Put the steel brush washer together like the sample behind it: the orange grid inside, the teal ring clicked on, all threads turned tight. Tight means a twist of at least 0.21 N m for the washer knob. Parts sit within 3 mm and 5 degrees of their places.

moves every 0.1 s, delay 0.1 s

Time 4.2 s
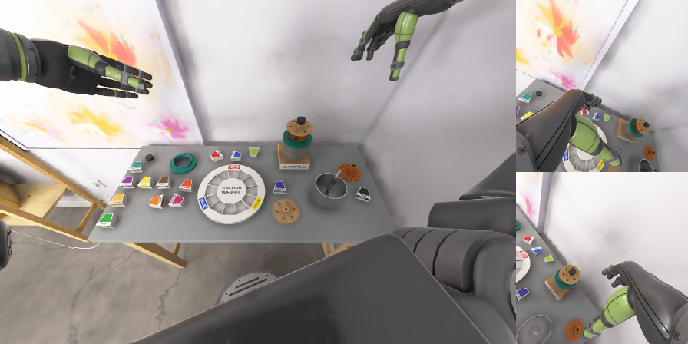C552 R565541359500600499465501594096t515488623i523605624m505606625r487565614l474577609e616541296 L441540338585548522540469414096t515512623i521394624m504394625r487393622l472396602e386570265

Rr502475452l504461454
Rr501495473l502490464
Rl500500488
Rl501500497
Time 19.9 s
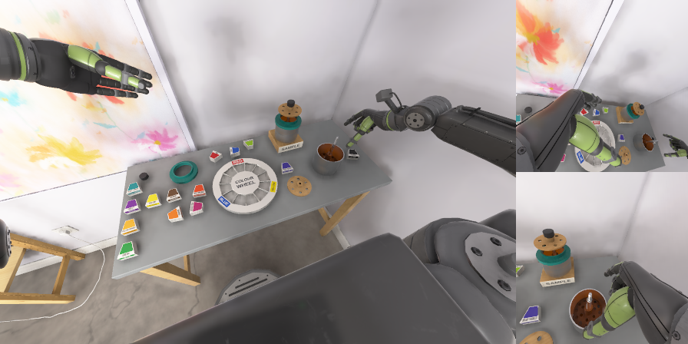C552 R576601370452587511522500598072t515488623i515605623m506543574r490540566l479539560e626550272 L441540338585548522540469414096t515512623i521394624m504394625r487393622l472396602e385569265

R438488498503495520500
R436489498503495518500
R435490498503495516500
R435491499502496513500
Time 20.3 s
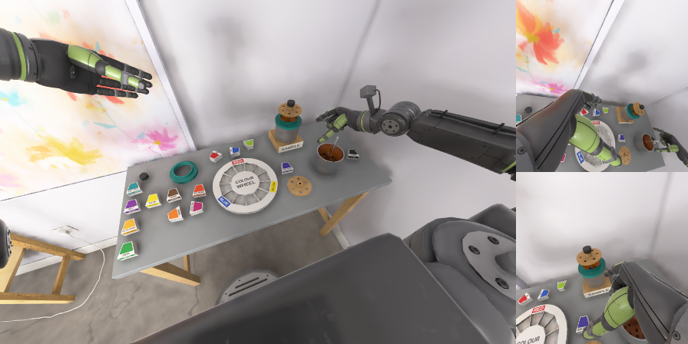C552 R548596370429570510515501599072t515488623i515605623m506543574r490540566l479539560e625550279 L441540338585548522540469414096t515512623i521394624m504394625r487393622l472396602e385569265

R435492499502496510500
R434493499502495506500e480504541
R433495499501495504500e473504545
R434496499500496501500e468502546
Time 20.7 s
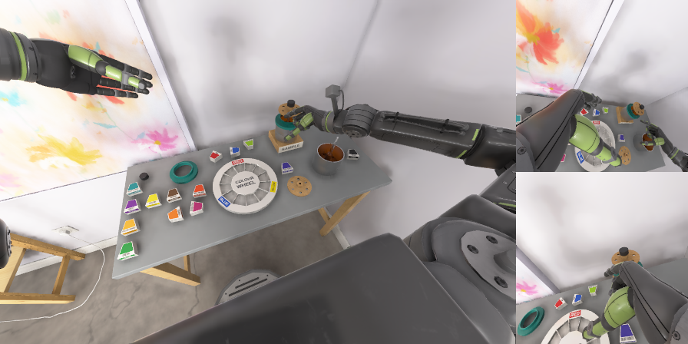C552 R519593369420560505507500600072t515488623i515605623m506543574r490540566l479539560e618552294 L441540338585548522540469414096t515512623i521394624m504394625r487393622l472396602e385569265

R434498499500496499500
R433501499500496497500
R434506498500496497500
R435511498500496496500
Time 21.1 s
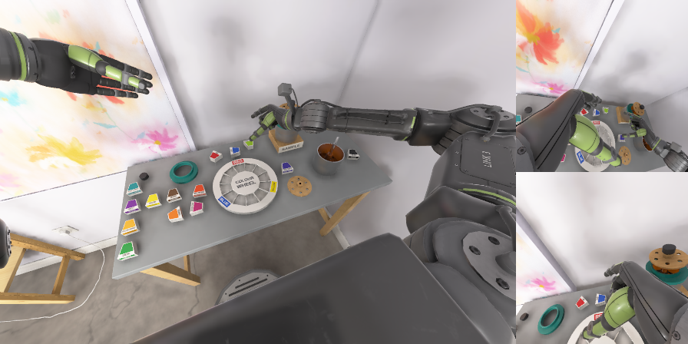C552 R491594369421562500501501600072t515488623i515605623m506543574r490540566l479539560e602554314 L441540338585548522540469414096t515512623i521394624m504394625r487393622l472396602e386569265

R436516499501496496500e443509533
R438522499501495496500
R441526499501496496500
R443531498501496496500e442518514
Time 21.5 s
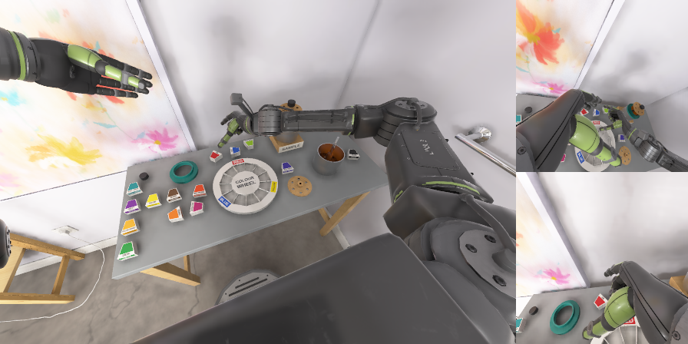C552 R464602368425566494493501600072t515488623i515605623m506543574r490540566l479539560e578558328 L442540338585548522540469414096t515512623i521394624m504394625r487393622l472396602e386569265

R445534499501496496500e441517509
R448538499501497496500e442519503
R450541499501497496500e440520498
R453537500502497496500
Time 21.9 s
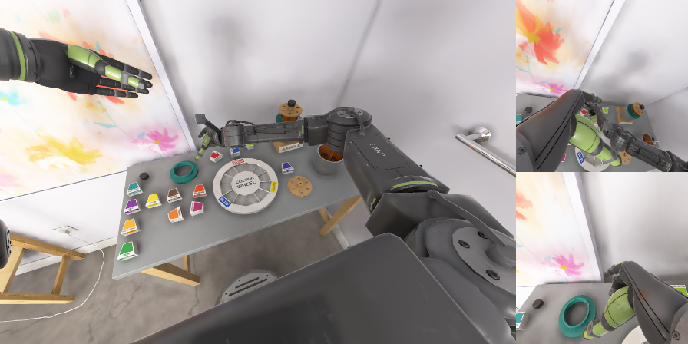C552 R440618367430570491488501599072t515488623i515605623m506543574r490540566l479539560e553566332 L442540338585548522540469414096t515512623i521394624m504394625r487393622l472396602e386569264

R458534500502497496500
R469526500501498497500
R480517500
R492508500
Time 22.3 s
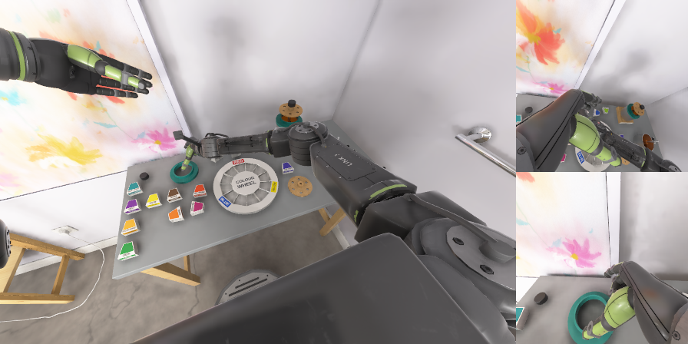C552 R423632367434574489484500599072t515488623i515605623m506543574r490540566l479539560e531573328 L442540338585548522540469414096t515512623i521394624m504394625r487393622l472396602e387569265

R500501500501500500500
hold
R502499500500500500500
hold
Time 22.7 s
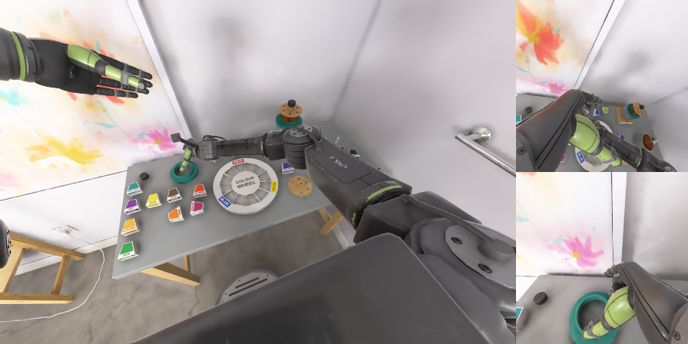C552 R421633367434574489484500599072t515488623i515605623m506543574r490540566l479539560e528575326 L442540338585548522540469414096t515512623i521394624m504394625r487393622l472396602e386569265

hold
hold
hold
R503499499
R504500499
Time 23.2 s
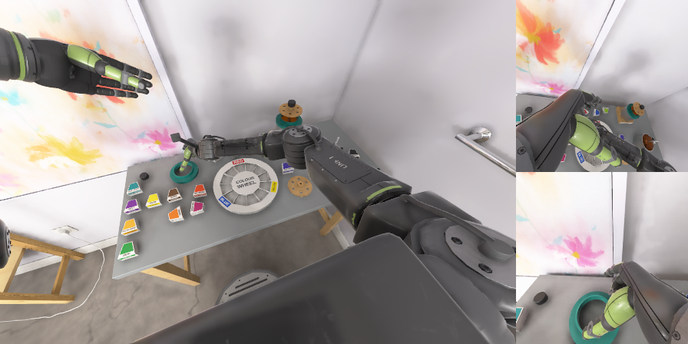C552 R421633367434574489484500599072t515488623i515605623m506543574r490540566l479539560e528575326 L442540338585548522540469414096t515512623i521394624m504394625r487393622l472396602e386569265

hold
R502499499
hold
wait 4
R500500498
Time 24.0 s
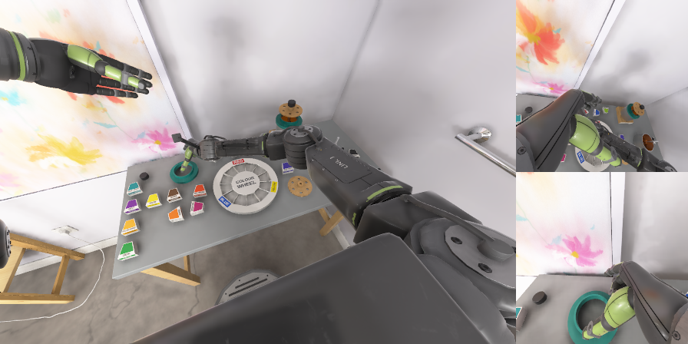C552 R422634367434574489484500599072t515488623i515605623m506543574r490540566l479539560e528575327 L442540338585548522540469414096t515512623i521394624m504394625r487393622l472396602e386569265

R497507493
R493515488e489508493
R493519488500499499500e486509492
R495519491
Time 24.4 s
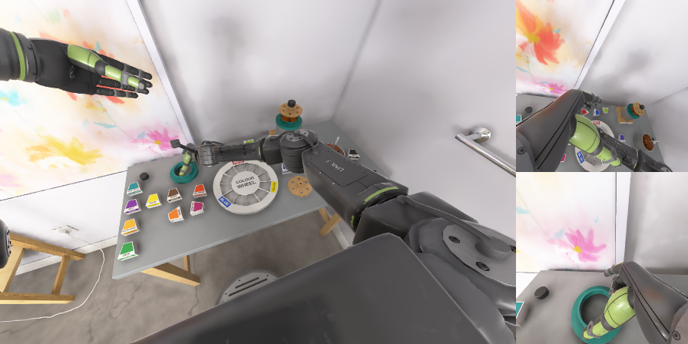C552 R419639364434574489483500599072t515488623i515605623m506543574r490540566l479539560e525578324 L442540338585548522540469414096t515512623i521394624m504394625r487393622l472396602e386569265

R499518494
R501513497
R502506499
hold
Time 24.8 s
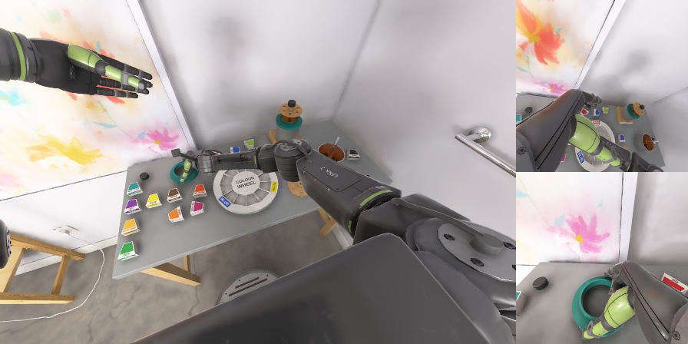C552 R419646363435575488483500598072t515488623i515605623m506543574r490540566l479539560e523582322 L442540338585548522540469414096t515512623i521394624m504394625r487393622l472396602e386569265

R501499499
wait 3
Rt500511502i499488502
hold
Ri500490501
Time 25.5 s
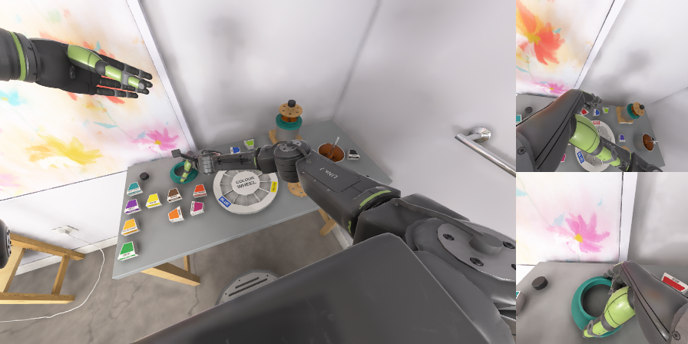C552 R419646363434575488483500598064t515493624i515599625m506543574r490540566l479539560e523582322 L442540338585548522540469414096t515512623i521394624m504394625r487393622l472396602e386569265

Rt500502501i500497501
Rt500512502i501488502m500500498r500500499l500501499
Rt500522502i501479502m500500497r500500497l501500497
Rt501529501i502473500m500500497
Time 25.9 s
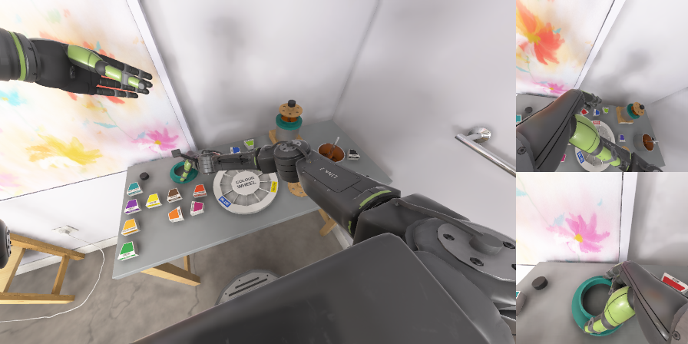C552 R419646363434575488483500598059t515495625i515595626m506543573r490540566l478539559e523582322 L442540338585548522540469414096t515512623i521394624m504394625r487393622l472396602e386569265

Rm500500497r500500497l501501497
Rm500500497r500500497l501500497
Rm500500497
Rm500500497r500500497l500500498
R501495499
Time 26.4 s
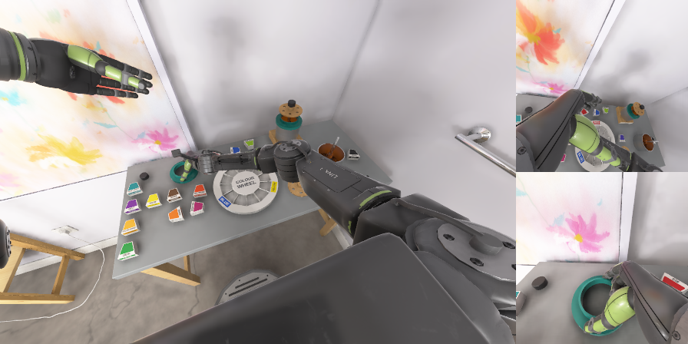C552 R419646363435575488483500598059t515495625i516594626m506544569r490540561l479539555e523582322 L442540338585548522540469414096t515512623i521394624m504394625r487393622l472396602e386569265

R501485499t502529501m500500497r500501497l500500498
R503474499
R510466500500502500500i500474500m500500497r500501498l500501498e516481513
R520462499500503500500e525478516
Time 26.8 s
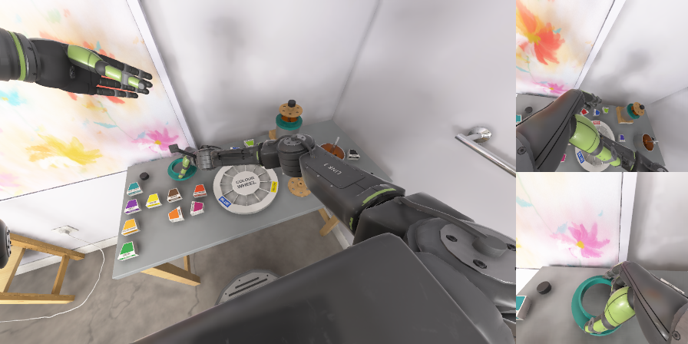C552 R419638362434575489483500599059t515495624i516594626m506544565r490541558l479539553e525579324 L442540338585548522540469414096t515512623i521394624m504394625r487393622l472396602e386569265

R534458499500504500500t503529501m500501498r499501498e538477517
R544455499500505501500e547477515
R549453500500506501500t502529501m500501499r499501499l500501499e548474512
R549454500499507500500 L502499499
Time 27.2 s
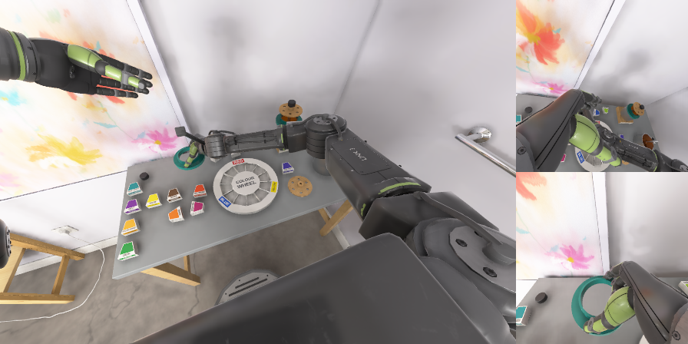C552 R434620363433574494490500600059t516495625i514594626m506545563r490542556l478541551e541570331 L442540338585548522540469414096t515512623i521394624m504394625r487393622l472396602e386569265

R549454500499507500500
R550456499500506500500e547476499
R553459499500506500500e548475495
R556463500499507500500e547476491
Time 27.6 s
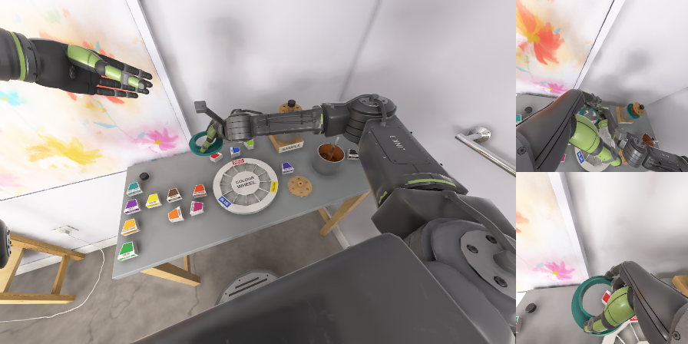C552 R456601363433575501501499600059t516495625i514594626m506545563r490542556l478541551e561559332 L442540338585548522540469414096t515512623i521394624m504394625r487393622l472396602e386569265

R559467500499508500500
R562473499499508500500
R564477500500508500500e552489475
R565484500500509500500e551491470
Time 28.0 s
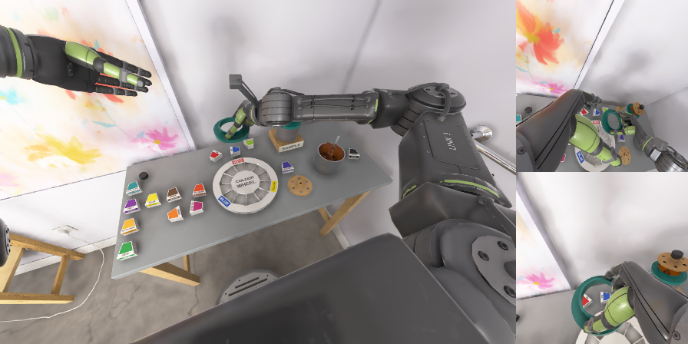C552 R481588364434575508512500599059t516495625i514594626m506545563r490542556l478541551e583550326 L442539338585548522540469414096t515512623i521394624m504394625r487393622l472396602e386569265

R566489500500509500500t500529501r500501500
R566495500499509500500
R566497500499509500500
R566500499499509499500
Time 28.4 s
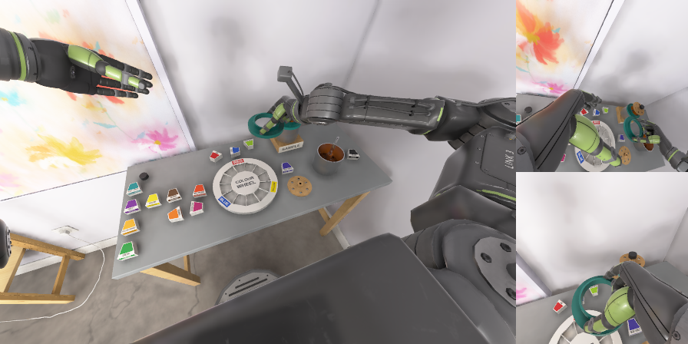C552 R509584365436574517526500597059t515495625i514594626m506545563r490543556l478541551e605549311 L441540338585548522540469414096t515512623i521394624m504394625r487393622l472396602e386569265

R566502499500509499500
R564503500500509500500
R565505500500509500500
R565506499500509500500
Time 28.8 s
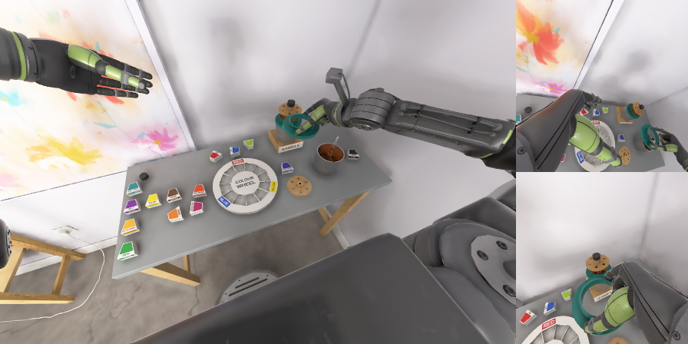C552 R538586366439575525539500592059t515495624i514594626m506545563r490543556l478541551e620550290 L441540338585548522540469414096t515512623i521394624m504394625r487393622l472396602e386569265

R565508499500509500500e516501454
R564509499500509499500e511502458
R564510499500509499500e508501463
R562510499500508500500e506498468
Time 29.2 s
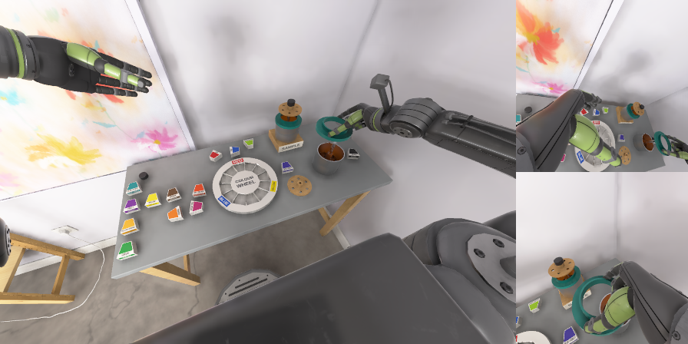C552 R566589367443575533551500586059t515495624i514594626m506545563r490543556l478541551e627550270 L441539338585548522540469414096t515512623i521394624m504394625r487393622l472396602e385569265

R558510500500508500500e504498474
R551510500500508500500e502499482
R538507499500506500500e501500488
R524504498500503499500
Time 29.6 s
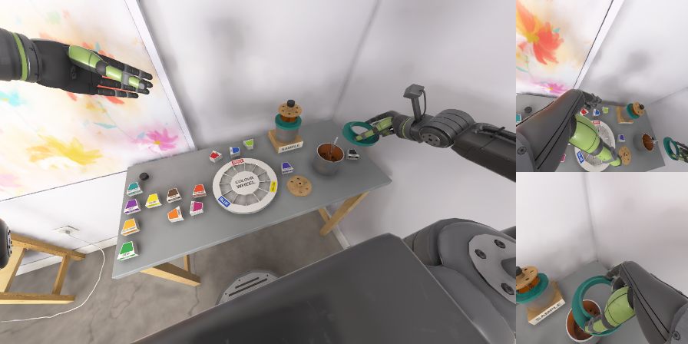C552 R590595368447575540560501580059t515495624i514594626m506545563r490543556l478541551e628550258 L441540339585548522540469414096t515512623i521394624m504394625r487393622l472396602e385569265

R510501498
R502499499500501500500
hold
hold
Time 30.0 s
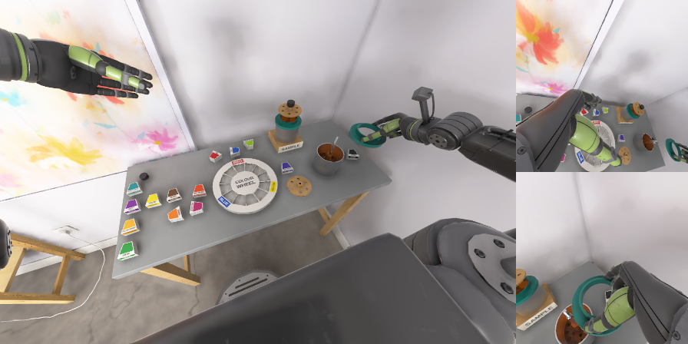C552 R595596368448575541562500578059t515495624i514594626m506545563r490543556l478541551e628550256 L441540339585548522540469414096t515512623i521394624m504394625r487393622l472396602e385569265

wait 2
R498498498
R496498498
R497498498
hold
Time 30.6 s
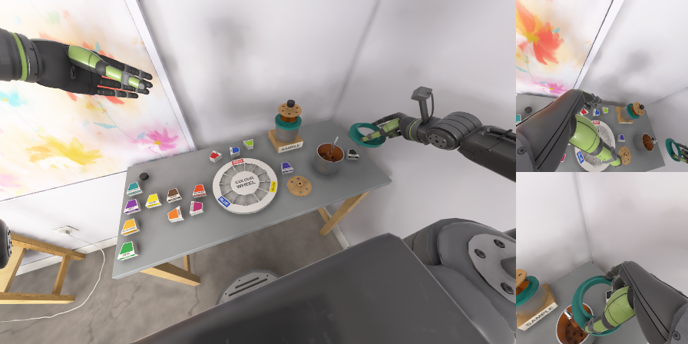C552 R594596368448575541562500578059t515495624i514594626m506545563r490543556l478541551e628550256 L441540339585548522540469414096t515512623i521394624m504394625r487393622l472396602e385569265

hold
R488500502
R475502505
R466503508
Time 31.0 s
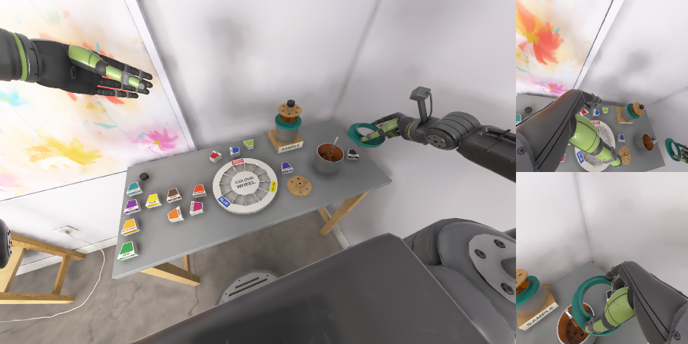C552 R592596368448575541562500578059t515495624i514594626m506545563r490543556l478541551e628550258 L441540339585548522540469414096t515512623i521394624m504394625r487393622l472396602e385569265

R464504508501500501500
R466510507
R472518506
R483527503501500500500
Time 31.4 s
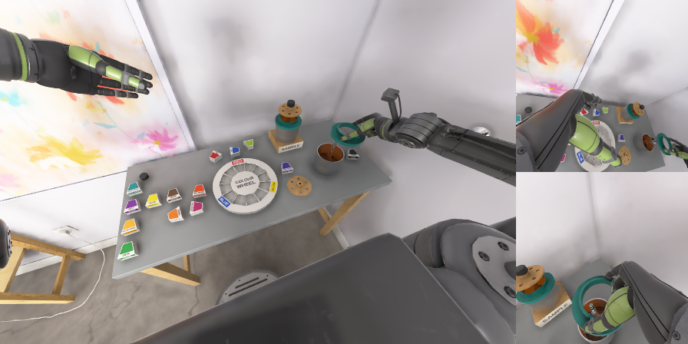C552 R578599372447574541562501578059t515495624i514594626m506545563r490543556l478541551e627551267 L441540339585548522540469414096t515512623i521394624m504394625r487393622l472396602e386569265

R494534500
R499534499
R500530499
R500524499
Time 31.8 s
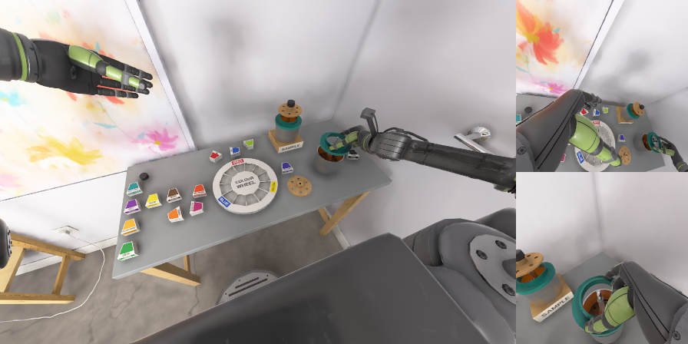C552 R573613373447574541562500578059t515495624i514594626m506545563r490543556l478541551e626552275 L441540338585548522540469414096t515512623i521394624m504394625r487393622l472396602e385569265

R500519498
R499514498
R499510498
R500505499
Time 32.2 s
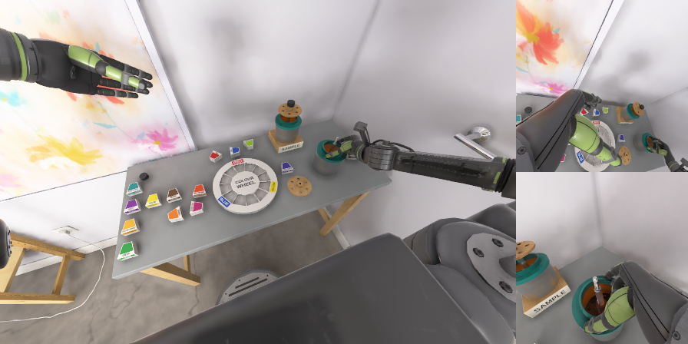C552 R573623372447574541562501578059t515495624i514594626m506545563r490543556l478541551e624552279 L441540338585548522540469414096t515512623i521394624m504394625r487393622l472396602e385569265

hold
hold
hold
R499503498
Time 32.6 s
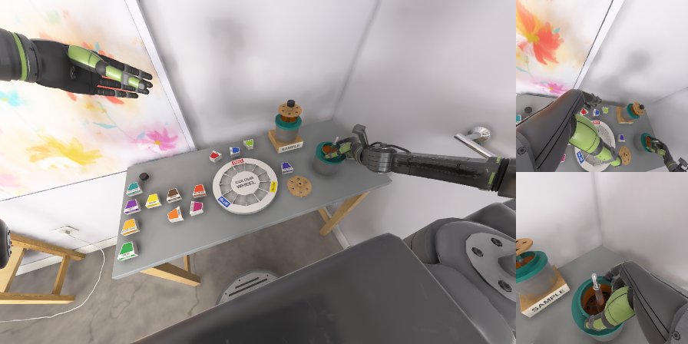C552 R574625373447574542562501578053t516501625i514593626m506545563r490543556l478541551e624553280 L441540338585548522540469414096t515512623i521394624m504394625r487393622l472396602e385569265

R499508498
R499512498t498523500i502475500
R498516498
R498520499t497523500
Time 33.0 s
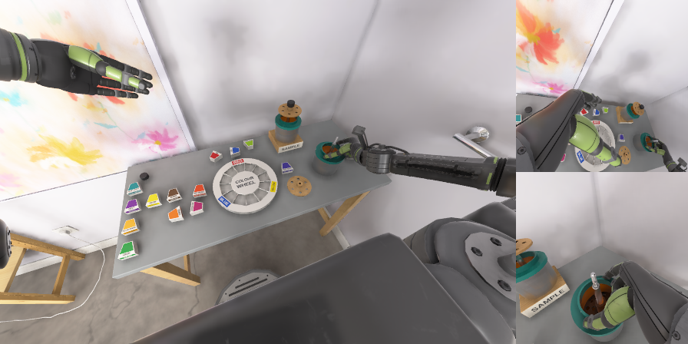C552 R574625374447573543562500578053t520500625i517593626m506545563r490543556l478541551e624553283 L441540339585548522540469414096t515512623i521394624m504394625r487393622l472396602e386570266

R498523500
R497525500
R496526500
R500502504499500500500
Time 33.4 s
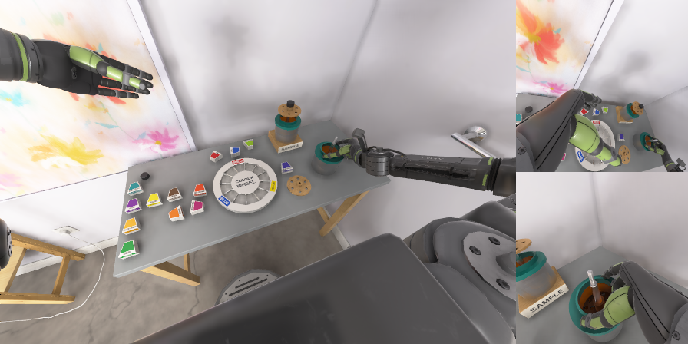C552 R575627375446572544562498578053t524500625i519593626m506545563r490543556l478541551e624553285 L441540339585548522540469414096t515512623i521394624m504394625r487393622l472396602e386570267

R500502504499500500500
Rt495523500
Rt496526501
hold
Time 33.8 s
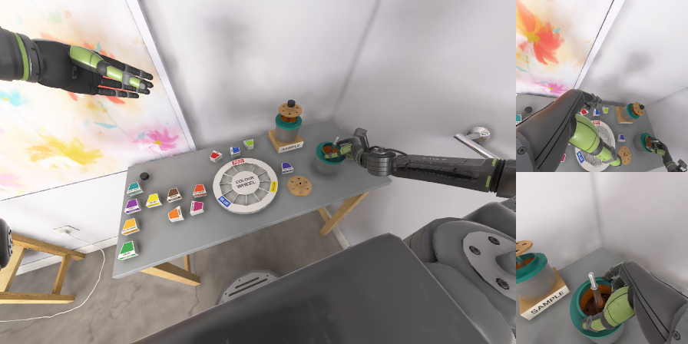C552 R575626374446571545562498578055t521498625i516590626m506545563r490543556l478541551e624553281 L441540339585548522540469414096t515512623i521394624m504394625r487393622l472396602e386569265

R500505501
R500504501
R500503500
hold
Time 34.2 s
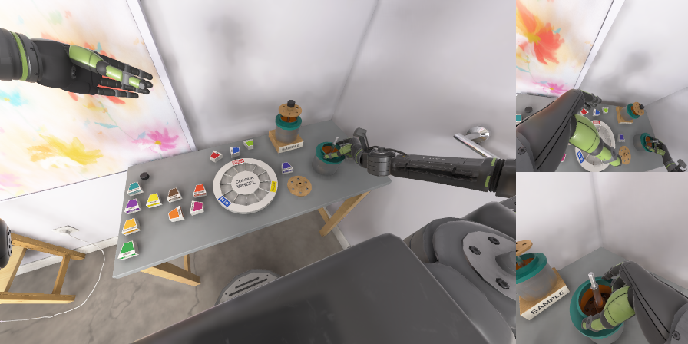C552 R575626374446572544562498578055t521498625i516590626m506545563r490543556l478541551e624553282 L441540339585548522540469414096t515512623i521394624m504394625r487393622l472396602e386569266

R500501500
R500501499
R500500499
R501499499
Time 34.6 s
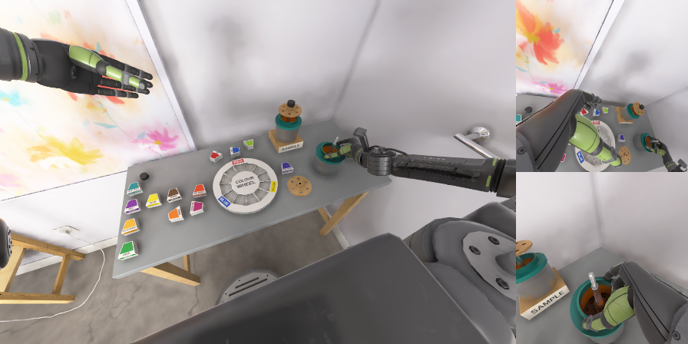C552 R574625374446572544562499578054t520498625i516590626m506545563r490543556l478541551e624553281 L441540339585548522540469414096t515512623i521394624m504394625r487393622l472396602e386569265

R501498499
R499494499498500499500 L500499498
R498490498497500498500
R498490498498500499500t500524500i502476499
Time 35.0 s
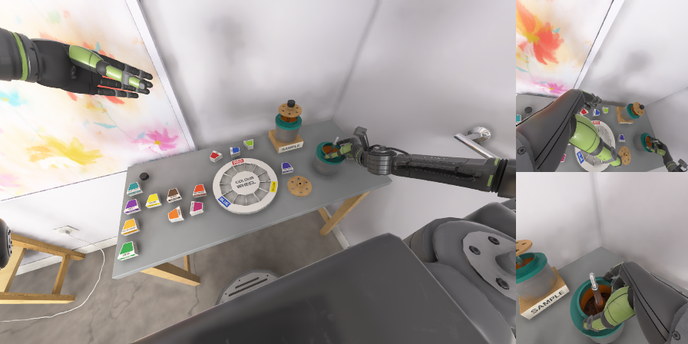C552 R574625373447573543562499578054t518499625i515591626m506545563r490543556l478541551e624552280 L441540339585548522540469414096t515512623i521394624m504394625r487393622l472396602e386569265

hold
Rt506524500
hold
Rt505519501i501482500
